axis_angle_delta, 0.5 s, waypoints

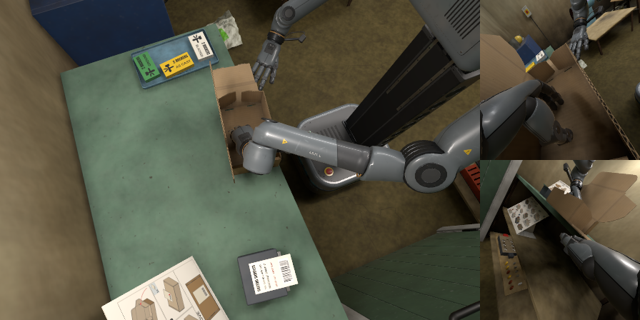R 393 -252 718, 26 22 -94, 71 62 35, 28, tips 58 103 74, 33 142 97, 6 153 102, -22 144 97. L 574 16 819, 0 0 -100, -3 100 0, 51, tips 17 -13 124, 27 -82 125, 6 -80 125, -16 -81 121. Base. Camera 698 296 1657, -10 -28 -96, -93 36 -1

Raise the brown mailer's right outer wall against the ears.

right position: 3.2 0.1 7.0; rotation: -0.27 0.26 0.93 6.6; gripper: 2.7; index: 0.0 0.0 0.0; middle: 0.0 0.0 0.0; ring: 0.0 0.0 0.0
left position: 0.0 0.1 -1.5; rotation: 0.75 0.66 0.00 0.7; gripper: 3.6; thumb: -0.2 -0.7 0.0; index: 0.0 -0.2 0.0; middle: 0.0 -0.2 0.1; ring: 0.0 0.0 0.0
